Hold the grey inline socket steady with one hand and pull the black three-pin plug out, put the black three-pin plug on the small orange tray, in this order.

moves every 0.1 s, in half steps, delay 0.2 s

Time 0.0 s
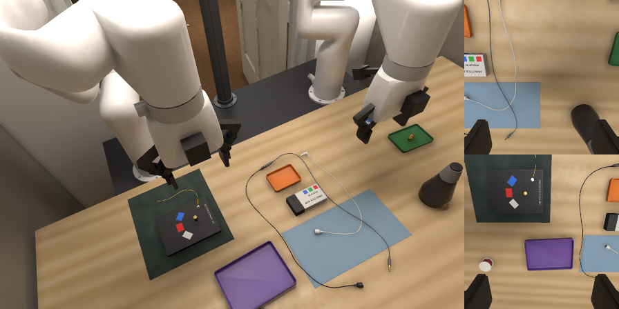C552 R472609323500600500591500542089e380560374 L565629357500600500591500541089e568550462

hold
R501502502497494499500 L496500502498506501500
R502504506495482498500 L492502501498514501500
R506510515491472499500 L480504504496524502500
R508516525489466500497 L471508508496530502497
R512524536488462498500 L458512513494532500500
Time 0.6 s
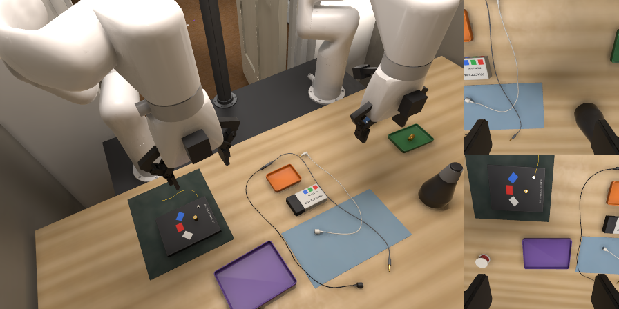C552 R473610325501600496584501554089e378561374 L562630357499600498595501530087e569550463

R515530542488462496488 L447514513494530500491
R516536550488462496500 L438520517494532502500
R517538553488462498490 L438518517494532502490
R517538552488462498500 L436520517494532502500
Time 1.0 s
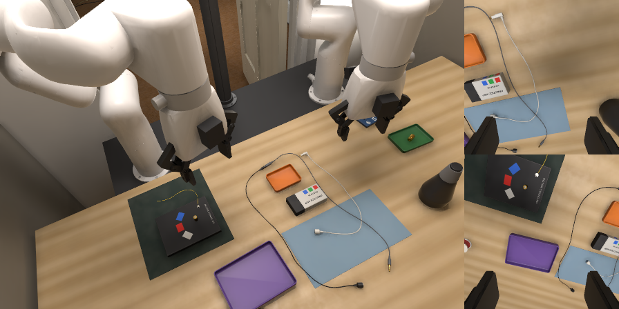C552 R476615333504599489569505572077e372565372 L553633360498600495599503511077e570550467

R517540553488462498491 L433522516494532502491
R518540551488462496500e481522480 L438522517494530502500
R519542553488462496491e485522478 L435524516494532502491
R517542552488464496500e488520481 L436524517494532502500
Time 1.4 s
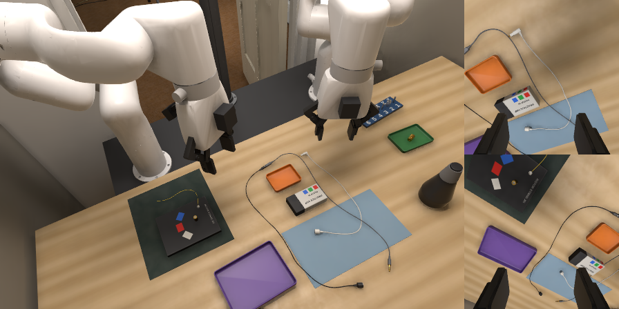C552 R480625345510598482545512589059e368569369 L538638364495600492599504485059e570550468

R517544552488462498490 L438526517494532502490e520500490
R518544549488462498500 L438528517493532503500e533502480
R517546547488462496490 L440530516494530502490e538502472
R515548548488462496500 L438532518494532502500e533502465
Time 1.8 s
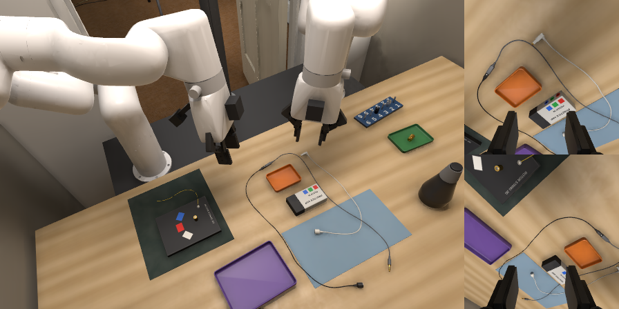C552 R483632354516596477523519595044e367572366 L527642367492599490594504466044e574550466

R514550544490462497491 L441534515494532502491e529504460
R515552543488462498500 L446540515494532502500e527504455
R513554538488462496496 L447542513494530502496e523506450
R512554534488462496500 L453542512493532503500e522508448
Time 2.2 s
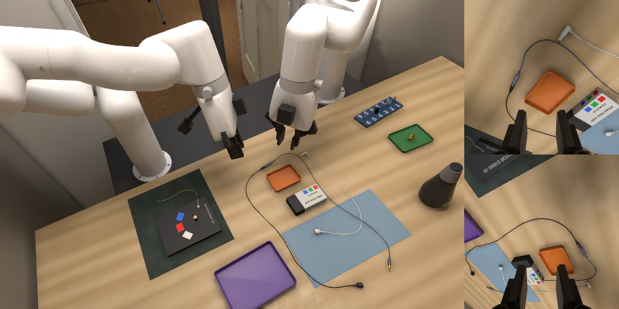C552 R487644364525593474494528596025e368573362 L513650371488599488582503443025e579551458

R509550527490462497500 L464544508493532503500e526512446
R508544519490462497500 L476542505494532502500e535518443
R504538509490462496500 L486536502494530502500e544524443
R502528504490468497500e491512495 L494526500495526504500e546524453
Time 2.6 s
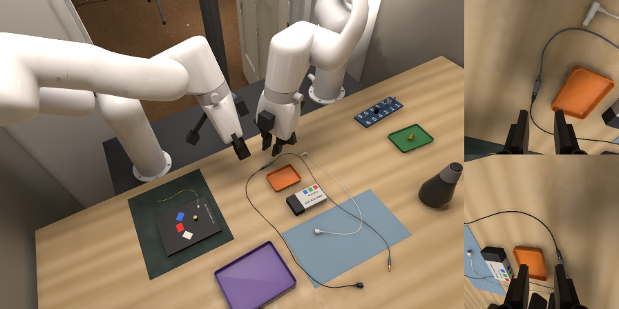C552 R489654369533591475469536588024e369572361 L506659373485598487567501426024e583553446

R500518500492474497500e491518482 L498518501497522503500e540522466
R502508499495484498500e494518481 L500510500496514502500e527516481
hold
hold
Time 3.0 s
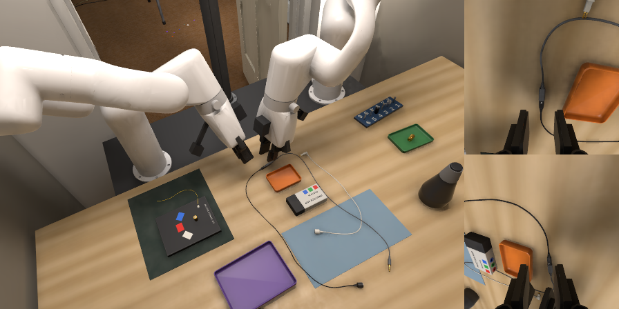C552 R489657369538589476456540580024e368575358 L505662373482597487556500417024e591557439

hold
hold
R504502498 L502510499
R508506499500502500500 L504520500e501504487
R513512499 L505530502500502500500e506510478
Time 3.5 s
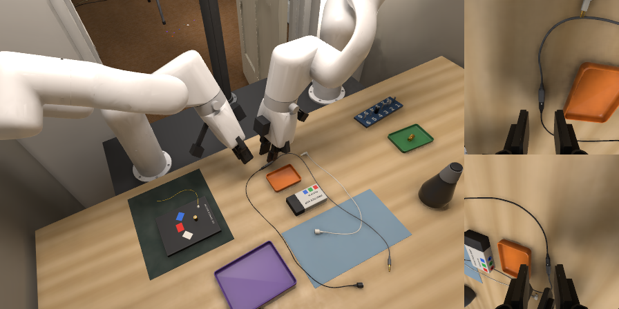C552 R490657369538589476456541580024e368575358 L506664373482597487556500417024e591557438

R515516500 L504532500e507512474
R517518500500502500500 L501530502500502500500e504510477
R519516499 L501524502e503508480
R514514498 L500514500500502500500e505508485
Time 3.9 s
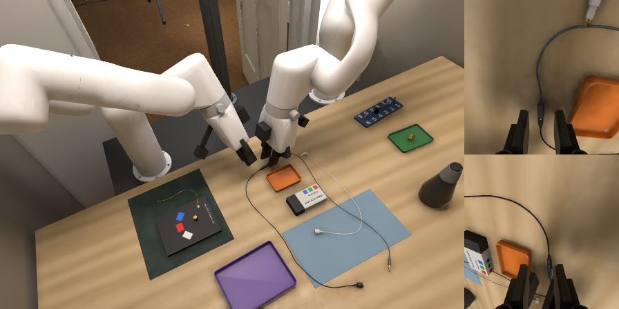C552 R492660369537589475457540581024e375569359 L506669374482597488555500417024e591559434

R509510501 L500510500e506508489
hold
hold
R500500500
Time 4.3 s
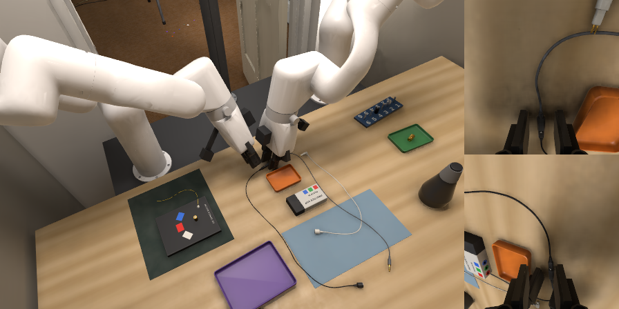C552 R495662369537589475458540581024e381565359 L507672373481597488555500416024e592561431

R500500500500502500500 L500500500500500500476
hold
hold
hold
hold
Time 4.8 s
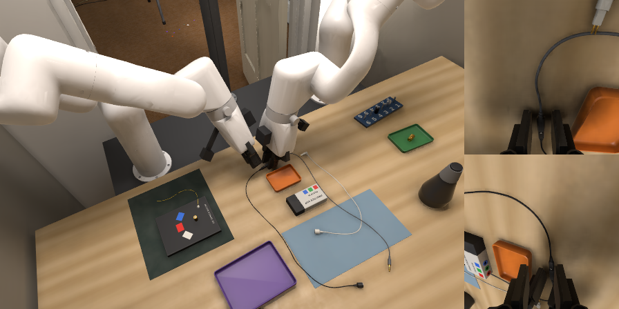C552 R495662369537589475458540581024e381565359 L506672374481597488554500416007e592561431

hold
L500494500499504503500e519510499
L501482497497512508500e548524500
L506472493496518510500e567538501
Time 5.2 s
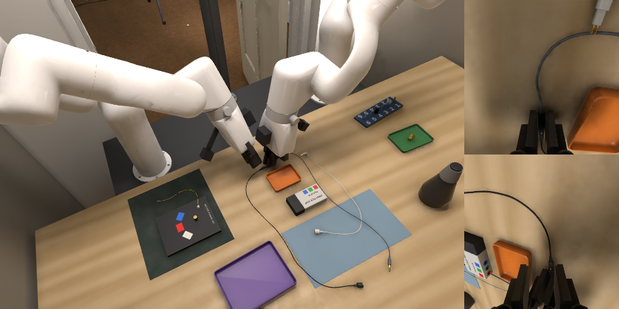C552 R495662369537589475458540581024e381565359 L506671374480597487553500415007e593561431

L504470494494520511500e575548498
L503476497495516509500e559544497
Le529524497
hold
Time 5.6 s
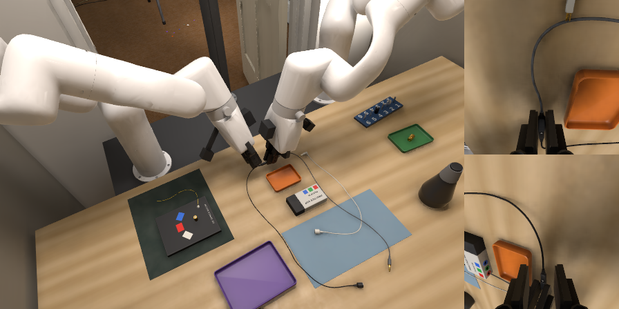C552 R495662369537589475458540581024e381565359 L507665373472595487542500409007e607570431

hold
hold
R506510500
R512518497
R514520498
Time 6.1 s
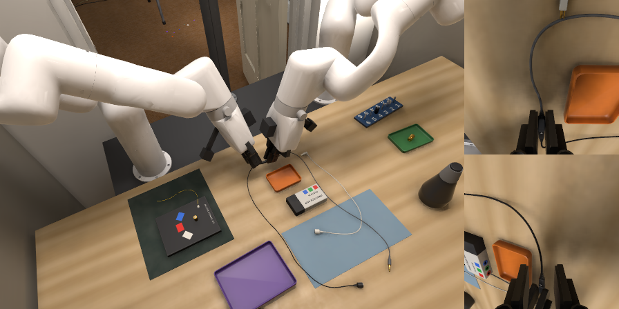C552 R495662369537589475458540581024e382564360 L507665373472595487542500409007e608571431

R510514498
R509510501
R507506501
hold
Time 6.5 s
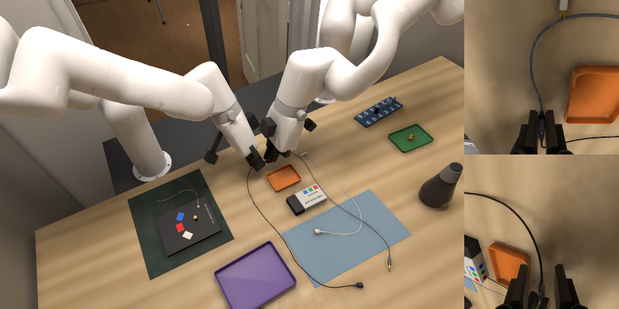C552 R498666369537589475458540581024e389560361 L507665373472595487542500409007e608571431

hold
hold
R500500500500500500476
hold
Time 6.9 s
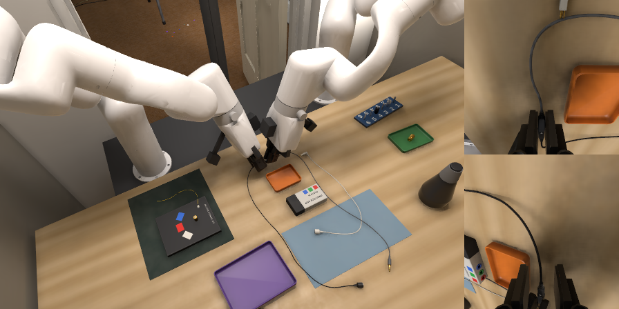C552 R498666369537589475458540581024e390560362 L507665373472595487542500409007e608571431

hold
hold
hold
hold
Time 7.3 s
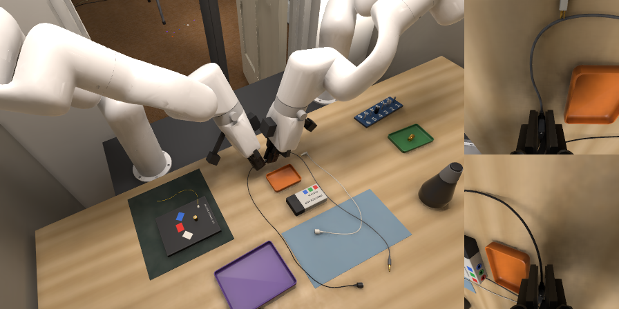C552 R498666369537589475458540581006e390560362 L507665373472595487542500409007e608571431

R497500499
R495498498
R492500497
R490500496
R486500493500500500500
R481500490 L504502500
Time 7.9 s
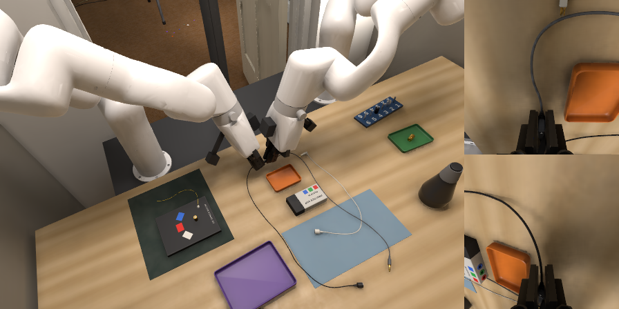C552 R497666369538589475458541581006e388561361 L507665372471595487542500409007e608571431

R481498490
R481496490
R482498492
hold
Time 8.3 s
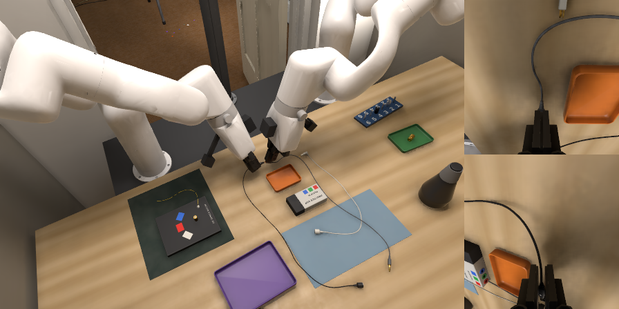C552 R494666367538589475458541581006e382564361 L507665372472595487542500409000e608571431

hold
hold
hold
hold
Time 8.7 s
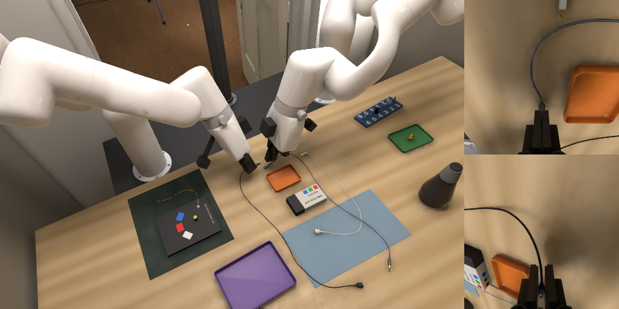C552 R492666366538589475458541581006e380565361 L507665372472595487542500409000e608571431

hold
hold
R503492497506506504500 L513484510500500500524e531522513
R510482494513512510500 L530470520e561546529
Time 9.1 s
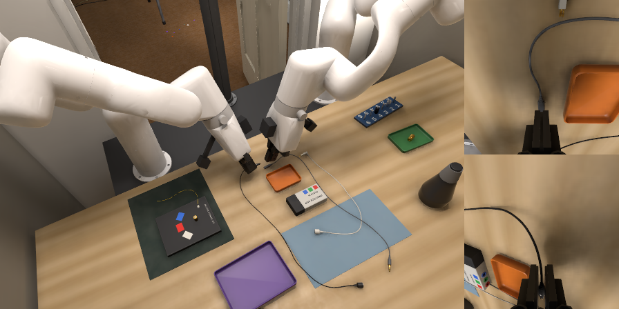C552 R492666366538589475458541581006e380565361 L507665372472595487542500409000e608571431

R526476489517516515500 L547462531e585570543
R535482486518518517500 L554462538e589590550
R545486484517518515500 L559464539e583606550
R548490485517518515500 L557468535e571614542
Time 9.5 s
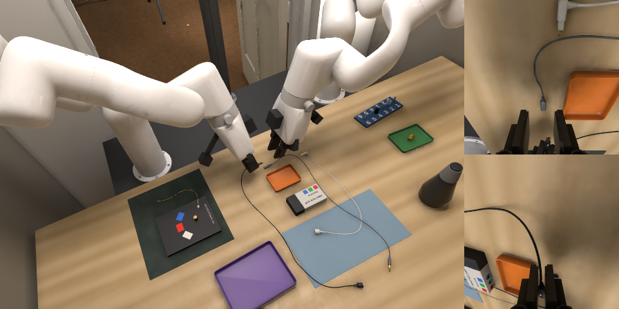C552 R496662364528594481464529589006e385563358 L515658378471595487542500409024e623584438

R548494485517518515500e572488481 L544478528e546594529
R548498485517518515500e569500468 L527488519e526564515
R545506484517518515500e568506466 L513496510e510532504
R539510489516516513500e562508471 Le504510498
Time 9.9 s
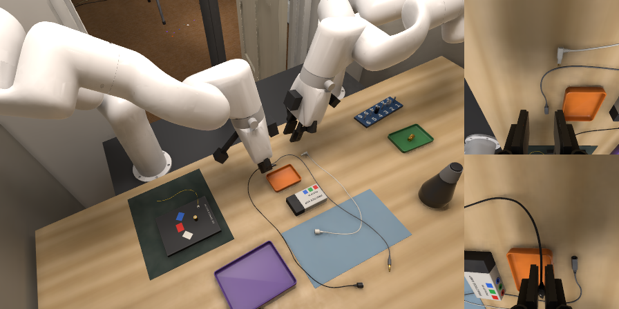C552 R506661361515598490474514596006e400560354 L524654383471595486542500409024e634603445

R524512495513516512500e544516469
R512510497513514510500e526522463
R503508501e513518473
Re504508490
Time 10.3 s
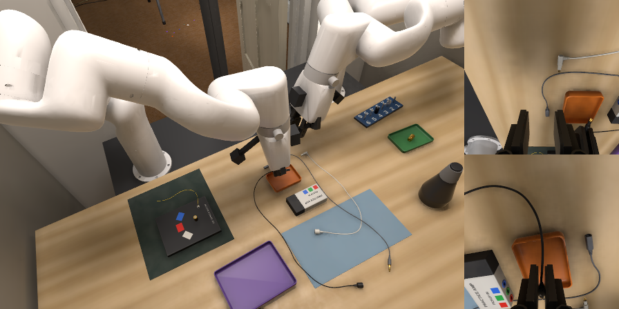C552 R512663359507600498483503599006e410563348 L525653384472595487542500409024e635604445

R500500500500500500500
L501500502
hold
hold
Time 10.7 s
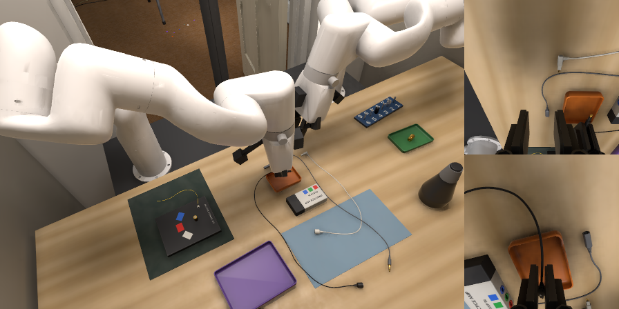C552 R512663359505600501485500599006e410564346 L525653384472595487542500409024e634604445

R502514499e506510487
R502526499e511520474
R502532499e513518478
R501526502
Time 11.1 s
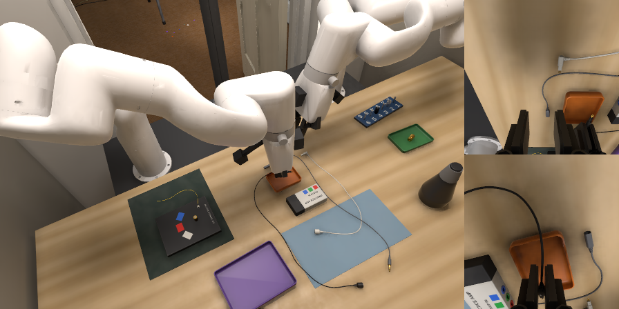C552 R512665359505600501485500599006e411566344 L525653384472595487542500409024e635604445

R501518502
R500512500
hold
R500502500
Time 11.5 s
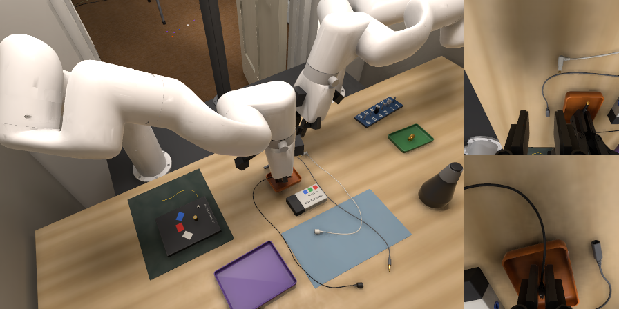C552 R512670359505600501485500599006e413567342 L525653384472595487542500409024e635604445

hold
hold
R500500500500500500512
hold
hold
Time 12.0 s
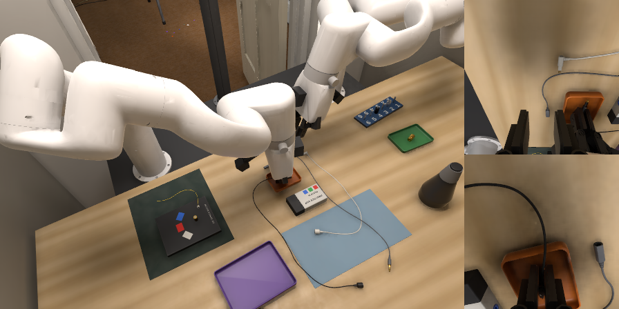C552 R512670359505600501485500599006e413567342 L525653384472595487542500409024e635604445

hold
R500490500
R500470500
R500444500e474506493
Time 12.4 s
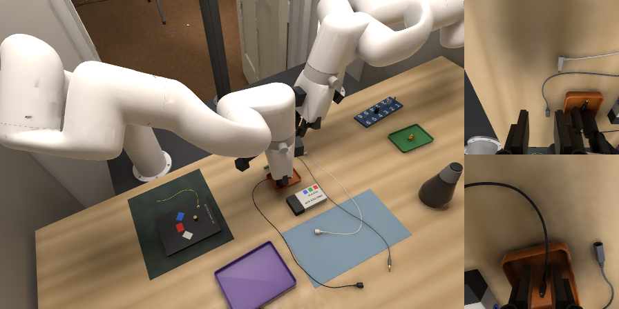C552 R512670359505600501485500599018e413567342 L525653384472595487542500409024e635604445

R502424499e468516485
R499420498e472512490
R500430500e482502499
R500454500
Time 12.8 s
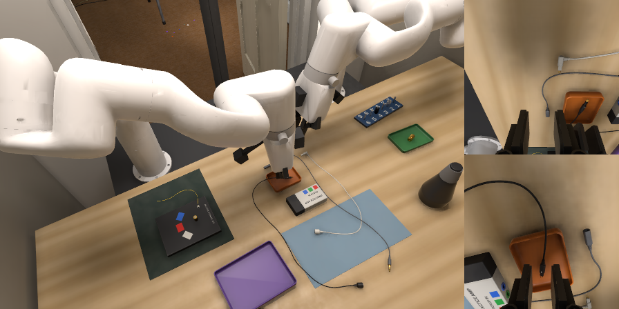C552 R512658359506600501485500599018e407569341 L525653384472595487542500409024e635604445

R500480500
hold
hold
hold
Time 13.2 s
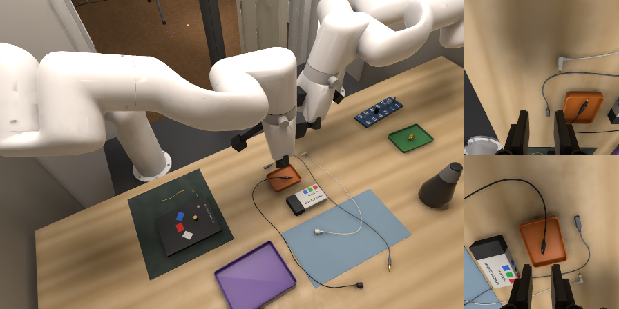C552 R512650359505600501485500599018e405569341 L525653384472595487542500409024e635604445

R500500500
hold
hold
hold
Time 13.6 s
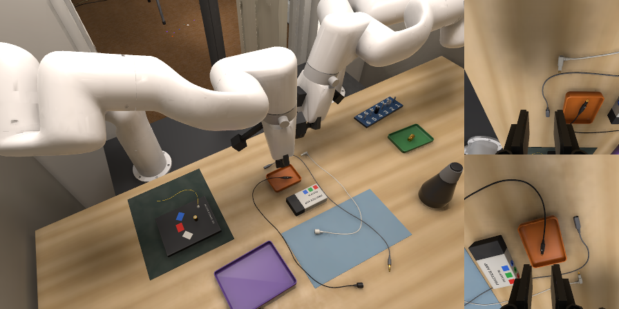C552 R512650359505600501485500599018e406569341 L525653384472595487542500409024e635604445

hold
hold
hold
hold
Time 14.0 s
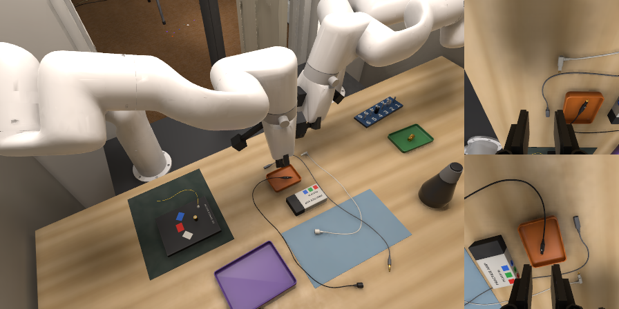C552 R512650359505600501485500599018e406569341 L525653384472595487542500409024e635604445

done
